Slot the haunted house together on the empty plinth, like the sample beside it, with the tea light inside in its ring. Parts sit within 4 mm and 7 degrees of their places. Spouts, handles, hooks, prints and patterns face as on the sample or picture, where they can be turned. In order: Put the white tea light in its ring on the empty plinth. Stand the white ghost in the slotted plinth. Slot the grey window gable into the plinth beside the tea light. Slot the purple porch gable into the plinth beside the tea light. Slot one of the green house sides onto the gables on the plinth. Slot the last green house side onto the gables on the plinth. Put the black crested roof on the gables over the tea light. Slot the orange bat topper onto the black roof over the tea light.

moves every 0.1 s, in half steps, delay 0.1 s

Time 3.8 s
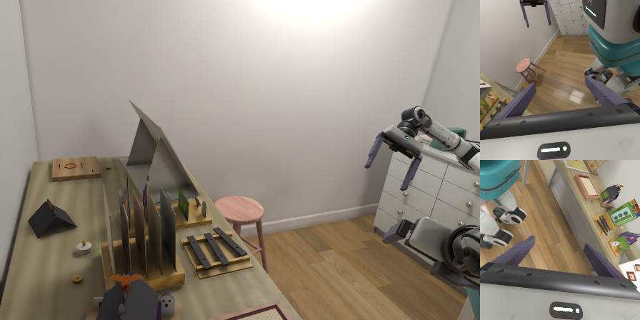C521 R631601501455568442411459521128e729587543 L597593383523561576585526453128e622600291

hold
R500496500 L500496500
R500488500e500488500 L500488500e500488500
R500476500e501474498 L500476500e500476500
R500466500e500464500 L500464500e500466500
R500456500e497462500 L500456500e501454498
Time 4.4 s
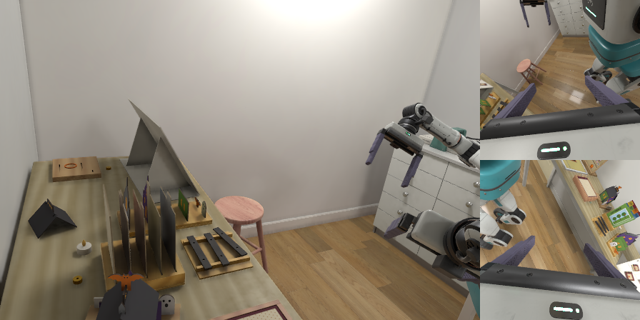C521 R631597501455568442411459521128e729585543 L597589383523561576585526453128e622597291

R500450500e494458501 L500450500e501446498
R500452500e497456500 L500452500e500452500
R500454500e500456500 L500454500e500456500
R500454500e500456500 L500456500e500454500
R500456500e500456500 L500458500e500456500
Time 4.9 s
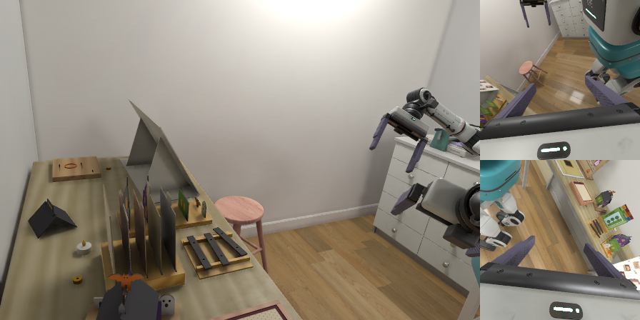C521 R631582501455568442411459520128e728571543 L597574383523561576585526453128e622581291

R500460500e500458500 L500460500e500460500
R500460500e500460500 L500460500e500460500
R500460500e500460500 L500460500e500460500
R500462500e500460500 L500460500e500462500
R500462500e501460498 L500462500e499464502
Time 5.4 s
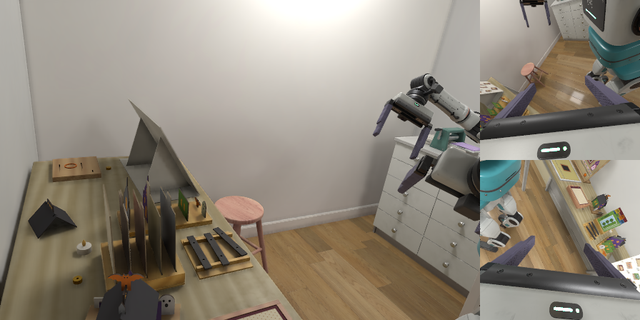C521 R631572501455568442411459520128e728562543 L597564383523561576585526453128e622571290

R500460500e500458500 L500460500e499462502
R500458500e500456500 L500458500e500458500
R500458500e500458500 L500460500e500458500
R500466500e503460500 L500466500e499466502
R500478500e508462499 L500476500e499480504
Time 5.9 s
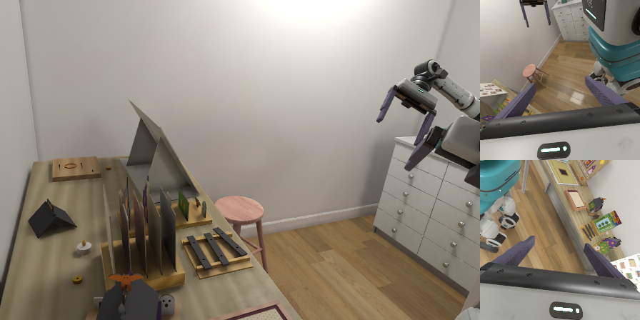C521 R631560501455568442411459521128e728548543 L597552383523561576585526453128e622559291

R500488500e506478499 L500488500e500492503
Le499498502
hold
hold
hold
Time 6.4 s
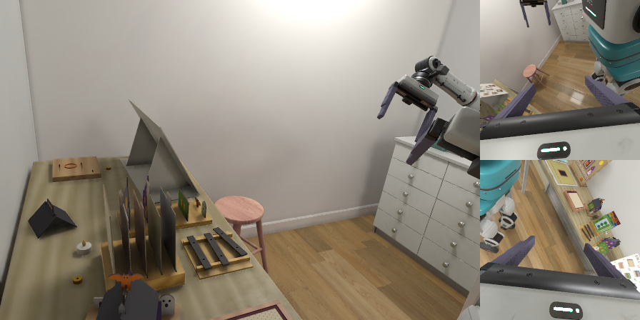C521 R631559501455568442411459521128e729545543 L597551383523561576585526453128e622558291

hold
B502500499
B507500497
B513500494
L496502502 B520500492
B526500489
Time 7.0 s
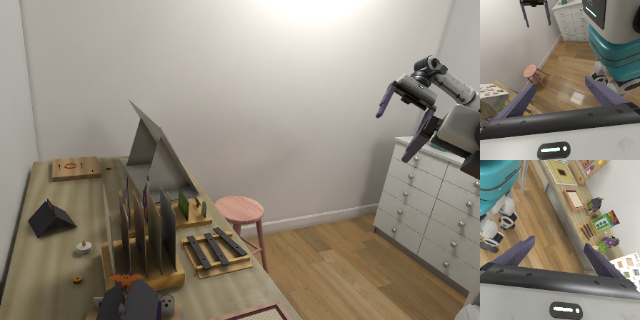C521 R630558503455568443411459521128e728545543 L594550385524561576584526453128e618558293

B532500487
B537499484
B542499482
B547499480
B552499478
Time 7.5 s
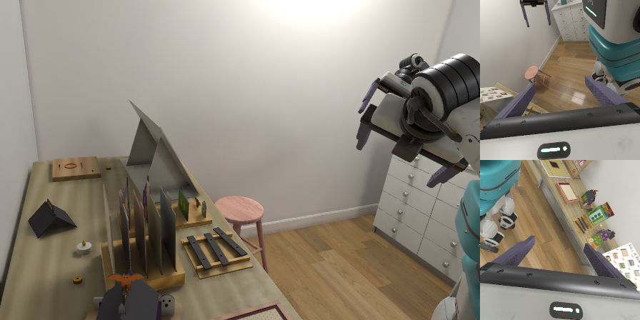C521 R618558515451568445413459526128e718545549 L576551399528561574581526448128e595558305

B556499476
B560499474
B563498473
B565498472
B568498471
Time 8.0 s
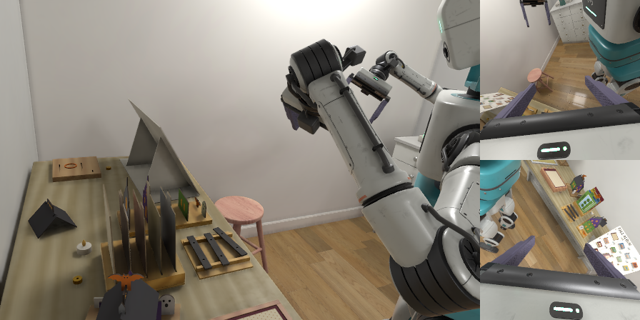C521 R600558536446568450416459534128e703545561 L547551424535561571576526441128e557558330

B570498471
B571498470
B571498469
R502500501 B571498469
B571498470
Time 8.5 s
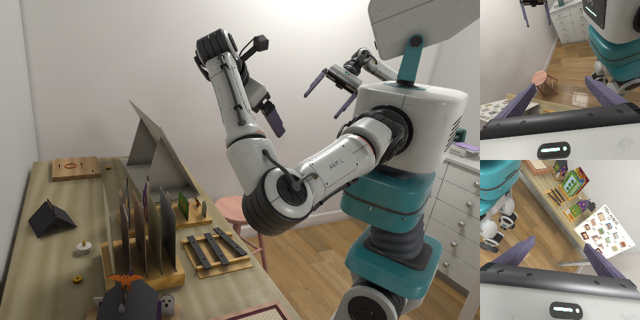C521 R581558564441568457420459544128e686545577 L515551459543561567569526432128e515558364

B570498471
B568498471
B566498472
B563499473
B560499474
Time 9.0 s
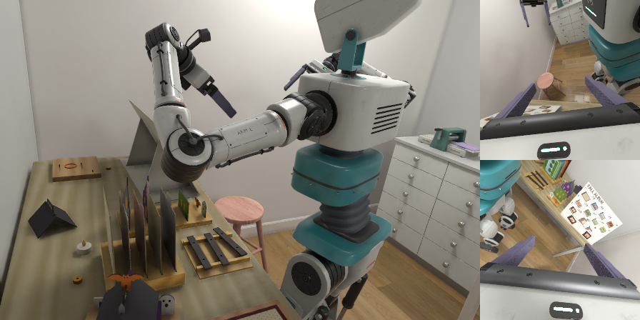C521 R565558594437568463426459553128e671545595 L488551497550561561561526425128e476557403

B557499475
B553499477
B548499480
B543499482
B538499484
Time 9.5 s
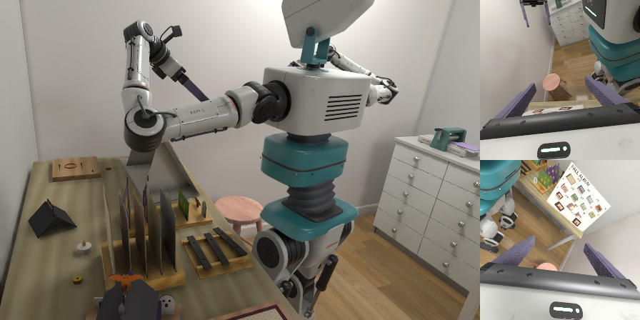C521 R555559619433568469431459559128e661545610 L469551530556561556553526419128e449557437

B533500486
B527500488
B521500491
B514500494
B508500496
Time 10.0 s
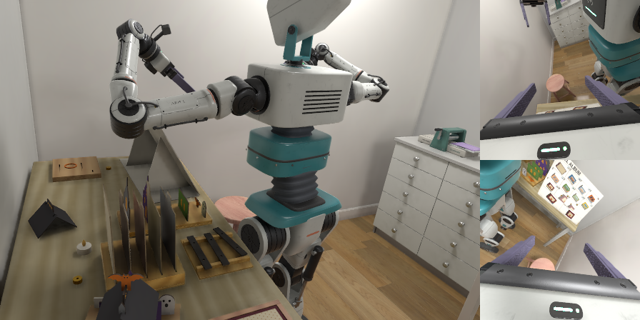C521 R550558633432568473434459563128e655545619 L460551549559561553549526417128e435557456

B503500499
B501500504
B501500511
R498500499 B502500517
B503500523
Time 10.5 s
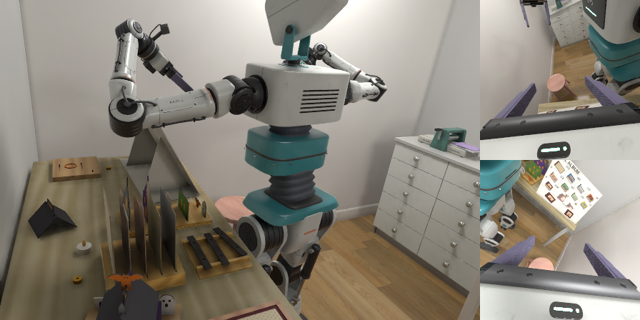C521 R548558635432568472433459562128e653545621 L459551549558561554550526417128e435558457

R497500500 B504500529
L500500497 B504500535
B505500541
B505500546
B506500551
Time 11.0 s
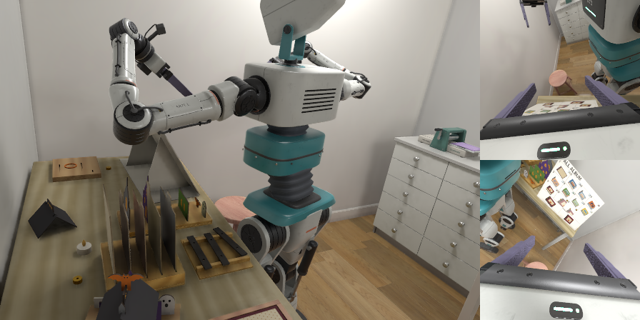C521 R533558634436568464426459554128e639545634 L455551539551561561560526424128e442558445

B506500556
B507501561
R498500499 B508501565
B508500569
L500500500 B508500572
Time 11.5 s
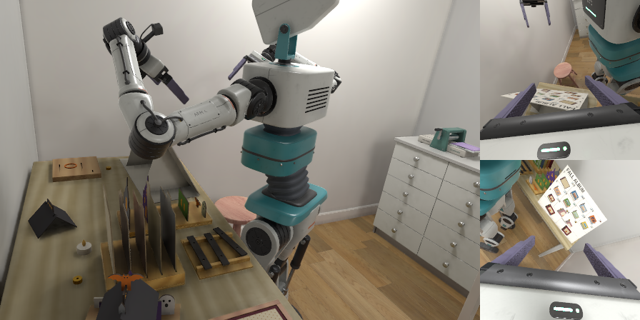C521 R505558629446568451416459536128e609546652 L451551518536561571575526439128e459558424

B508501575
B509501578
B509501580
B509501581
B509501582
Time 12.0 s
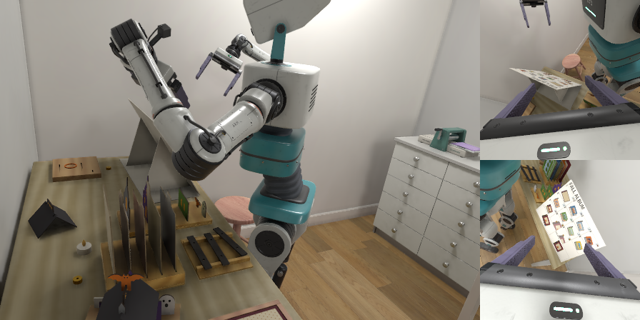C521 R473558612463568437409459510128e565546665 L453551491514561578590526464128e489558403

L501500498 B509500582
B509500583
B510501583
B510501581
B509501580
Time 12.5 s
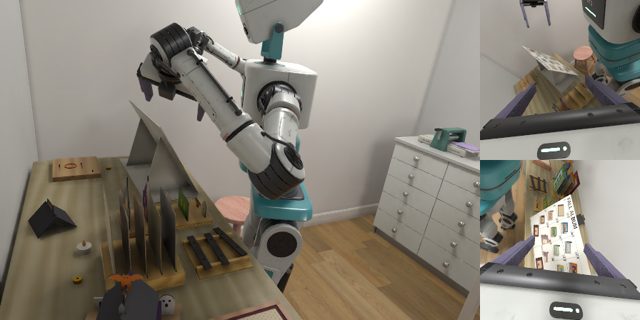C521 R444558585484568428411459481128e515546664 L464550463488561579596526494128e526559391

B508501578
B508500576
B509500573
B508500570
B508501566
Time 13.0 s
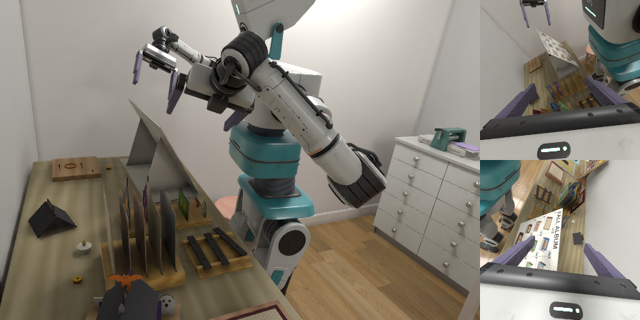C521 R427558552506568427421459455128e471546648 L482550441466561572594526523128e562559391

B507501562
L500500500 B506500558
B506500553
B506500548
B505500542
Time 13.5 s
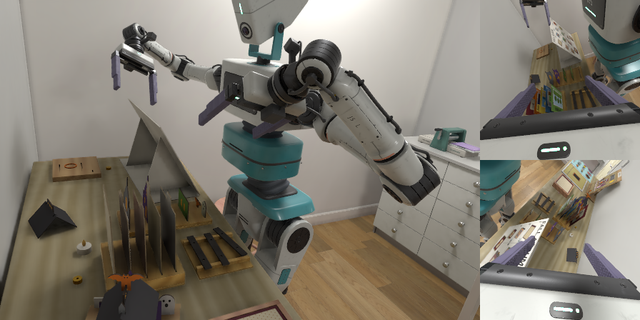C521 R421558523523568431433459438128e441546627 L500551429450561562586526544128e590558398

B504500537
R500500503 L499500502 B503500531
B503500525
B502500519
B502500513
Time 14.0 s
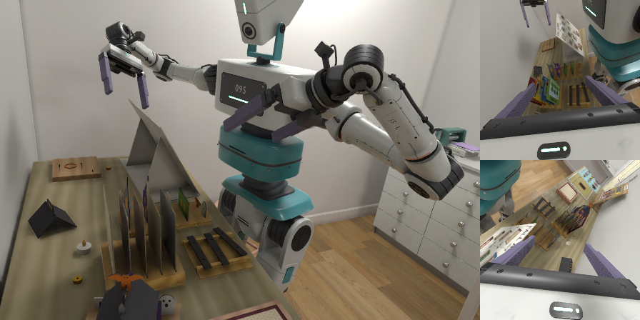C521 R420558507532568434442459429128e426545613 L511551424442561554579526555128e605558406

R500500503 B501500506
L499500502
hold
hold
hold
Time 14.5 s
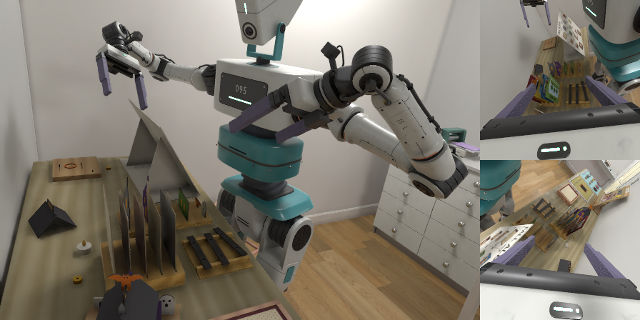C521 R420558504534568435444459428128e424545610 L513551423441561553578526557128e607558407

hold
hold
Re501492506
hold
Re504488505 Le501502498
hold
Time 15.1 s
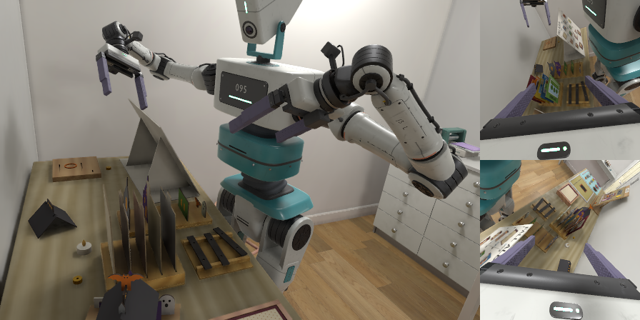C521 R420559504534568435444459428128e425544611 L513551423441561553578526557128e607558407

hold
Re503492502
hold
hold
hold
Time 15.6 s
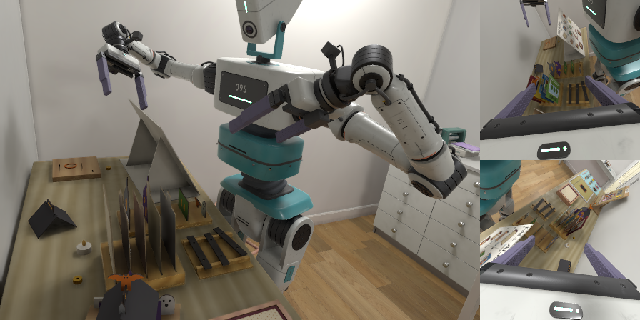C521 R420558504534568435444459428128e425542611 L513551423441561553578526557128e607558407

hold
R498514476506506499460
R493528448513512499460
R492540425518516498460
R490546414520518497500
R488548410520520500460
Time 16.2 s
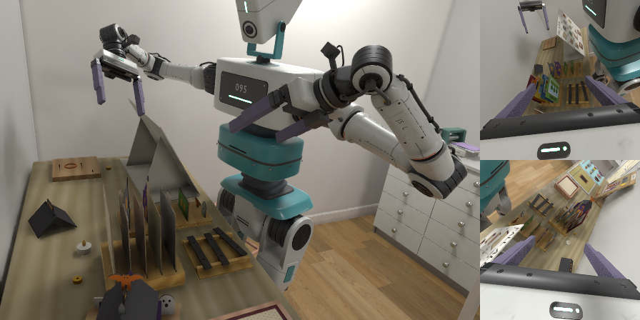C521 R419564494530573439438466429120e418544602 L513551423441561553578526557128e607558407

R487548412520522500460
R487548412521522498476
R490548411523522499500
R490548411523522499500e482492388
R489548413521522498500e491490393
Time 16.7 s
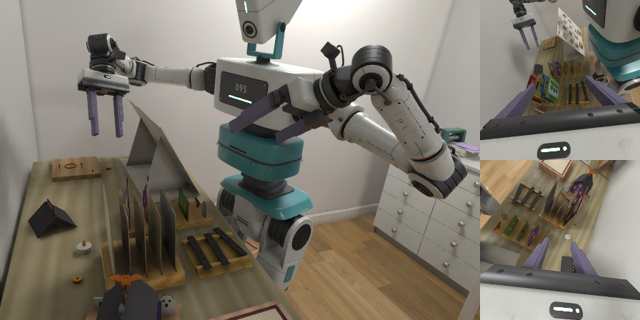C521 R416577469521585451425482437056e407547573 L513551423441561553578526557128e607558407

R489548413520520500500
R489548413520520500500
R489550413520520500500
R491554420520520500500
R491560437514516501500
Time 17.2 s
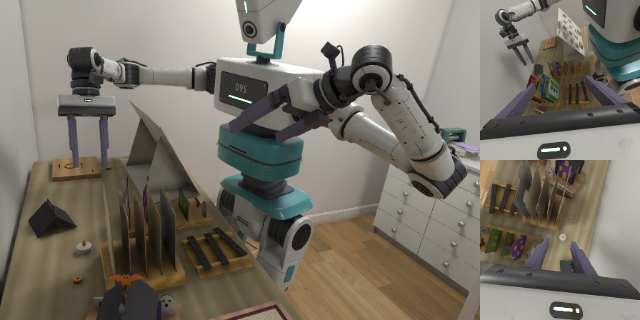C521 R414591445515593466414495450056e409545541 L513551423441561553578526557128e607558407

R493566455510512500500
R495562476
R497552490
R500528497
R500510500500502500500
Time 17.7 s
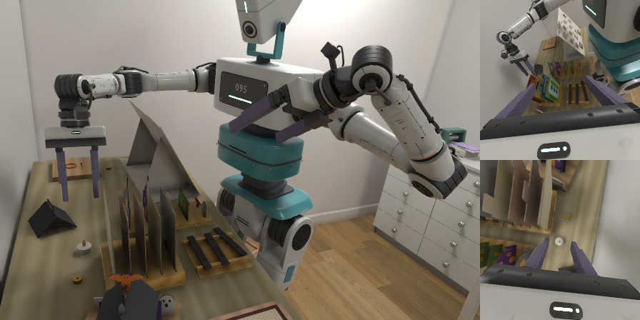C521 R413607434513596474410500457056e414549526 L513551423441561553578526557128e607558407

hold
hold
hold
Re497480500
Re496462502
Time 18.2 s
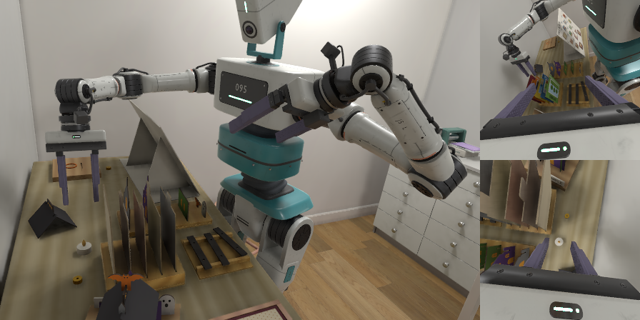C521 R413609434512596474409500458056e414550526 L513551423441561553578526557128e607558407

Re498458499
Re500460500
Re501454498
Re504458495
Re506460495
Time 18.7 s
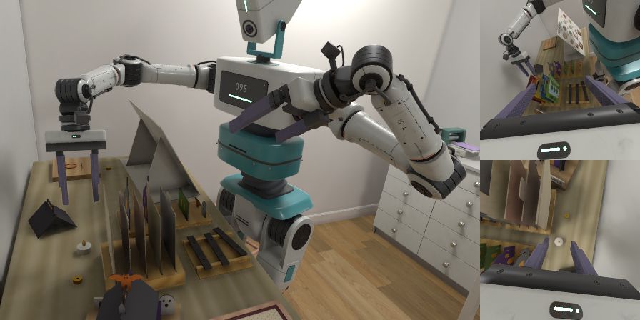C521 R413609434512596474409500458056e414539527 L513551423441561553578526557128e607558407

hold
R500498500e502488497
Re501494498
hold
hold
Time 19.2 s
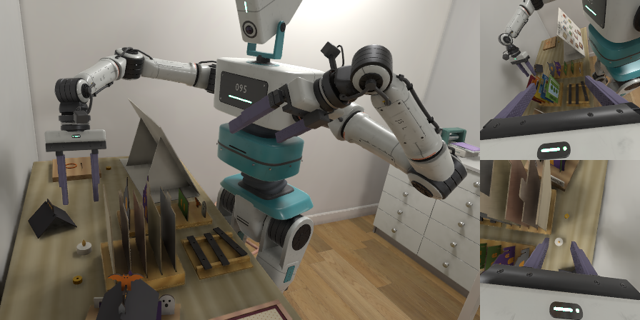C521 R413608434512596473409500458056e415533526 L513551423441561553578526557128e607558407

R500528500
R498556499
R500580497
R500588497
R498576499
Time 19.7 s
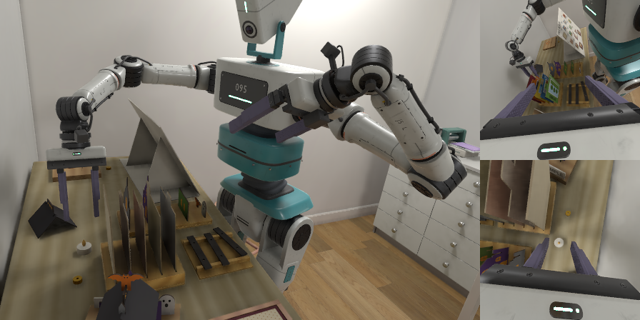C521 R413622434513596474409500458056e415539524 L513551423441561553578526557128e607558407

R498554499
R500528500
R500508500
hold
hold
R500500500
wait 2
R502524501500500500484
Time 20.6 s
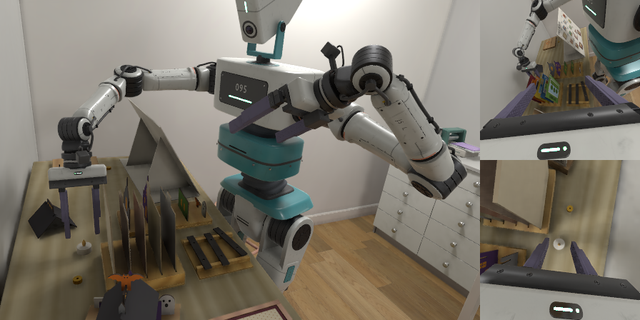C521 R412632434512596474409500458056e416546523 L513551423441561553578526557128e607558407

R502548501
R500552500
R498540499
R500522500
hold
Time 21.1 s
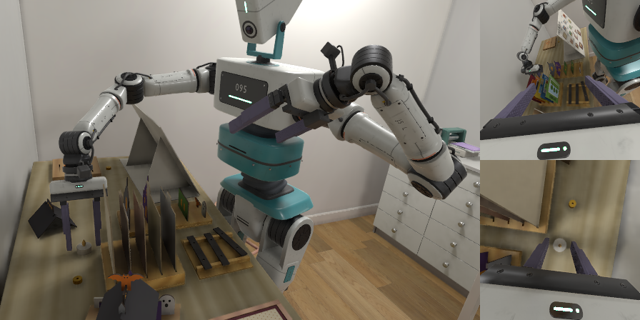C521 R412642434513596474409500458056e417553521 L513551423441561553578526557128e607558407

hold
hold
hold
hold
R500500500500500500497
R500500500500500500496
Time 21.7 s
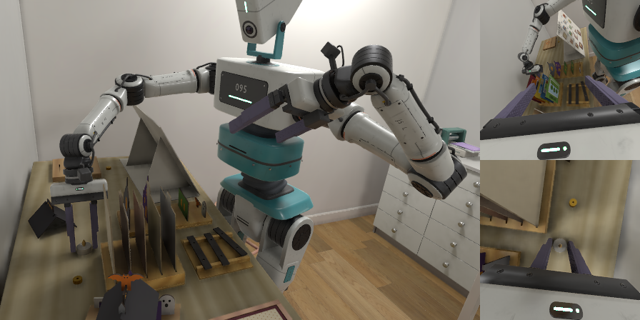C521 R412642434512596474409500458040e417553521 L513551423441561553578526557128e607558407

hold
R500500500500500500497
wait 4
R500470500
R498442506500502500500
R486430527500512500500e476444537
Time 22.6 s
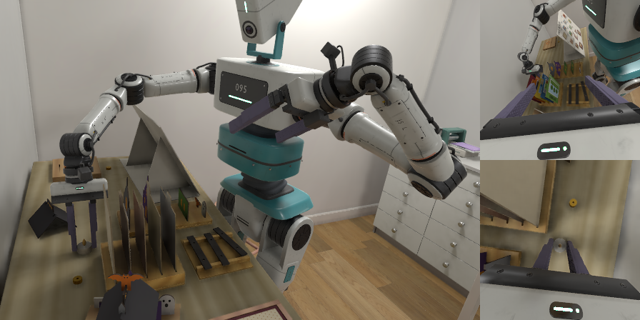C521 R412640434512596474409500458034e417551522 L513551423441561553578526557128e607558407

R472436549500522500500
R464458563500530500500
R461484571500534500500
R460498572501534498500
R461498571501536498500
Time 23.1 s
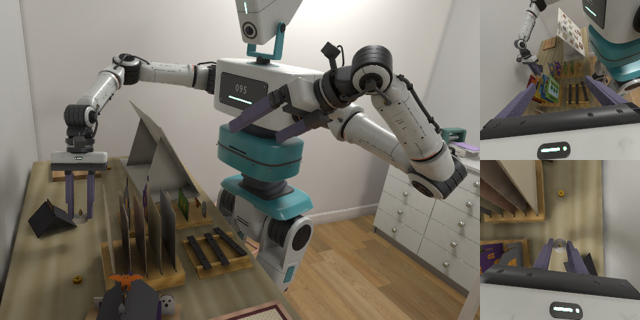C521 R405627447505596471402499479034e410538538 L513551423441561553578526557128e607558407

R462496569500536500500
R464496567500536500500
R463498565501536498500
R466498561501536498500e499480549
R466496561502536501500e500484547
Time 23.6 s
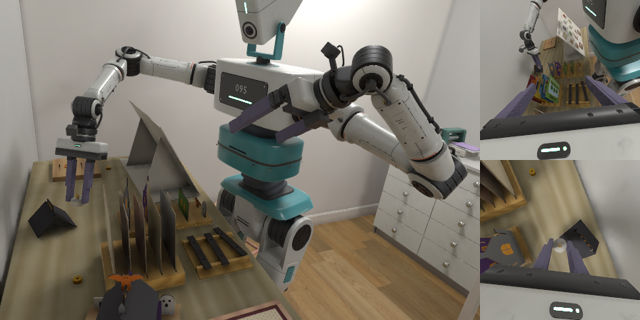C521 R394626466496595471401500514034e407534556 L513551423441561553578526557128e607558407

R467496563502536501500e502488548
R467498563501536498500
R466496561500534500500e504504550
R467498563502534501500e504516552
R467498560500536500500e506512546
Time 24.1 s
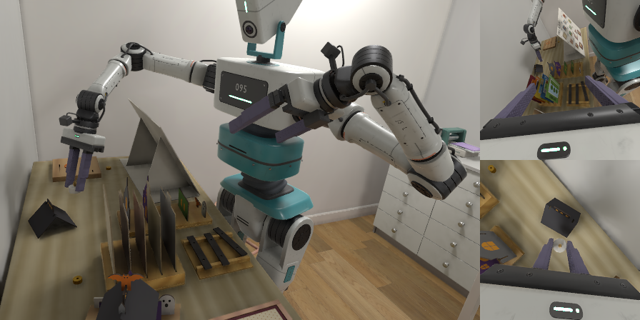C521 R384625485485595474413500550034e408533573 L513551423441561553578526557128e607558407

R467498560500536500500e508502540
R468496561500536500500e509500539
R468496561500536500500e510498537
R468496561500536500500e510508537
R468498561503536500500e511518540
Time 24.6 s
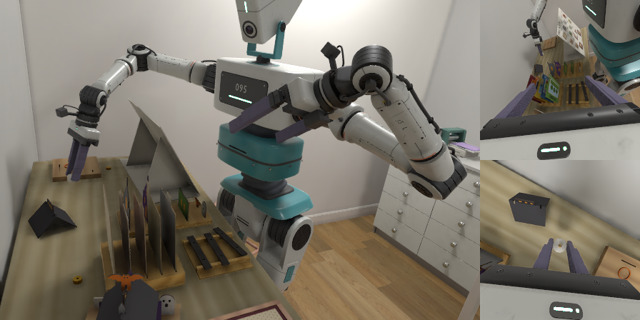C521 R376624500478595480433500574034e410533582 L513551423441561553578526557128e607558407

R467498563502536501500
R467498563500536500500
R467496563500536500500
R468496565502536501500
R466496567500536500500
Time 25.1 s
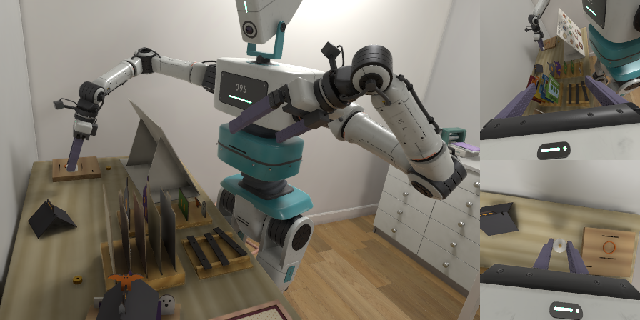C521 R367623518473596489463500593034e413537592 L513551423441561553578526557128e607558407

R465496569500536500500
R465496569500536500500
R464496570500536500500
R465496573502536501500
R465498576502534501500e509498514
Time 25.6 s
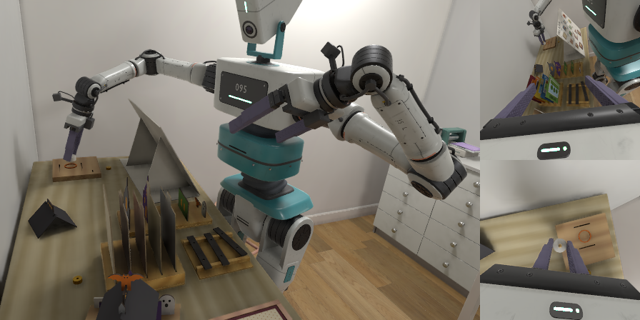C521 R357622537471596498497501600034e417539599 L513551423441561553578526557128e607558407

R463504575500534500500
R468526561500528500500
R480550545503518500500
R490554525502510501500
R494546508
